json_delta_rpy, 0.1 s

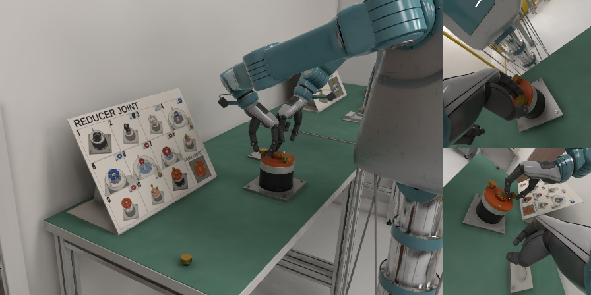R 491 -80 104, 0 0 -100, 26 97 0, 10, tips 16 29 124, 15 65 126, 7 43 74. L 440 92 122, 0 0 -100, 90 43 0, 26, tips 15 -26 124, 24 -67 125, 6 -67 125. Base. Camera -364 1022 589, 68 -64 -36, -68 -73 3

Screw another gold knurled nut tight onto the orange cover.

{"left": {"position": {"x": 0.3, "y": 0.3, "z": 0.1}, "rotation": {"roll": 0.0, "pitch": -0.1, "yaw": 10.2}}}
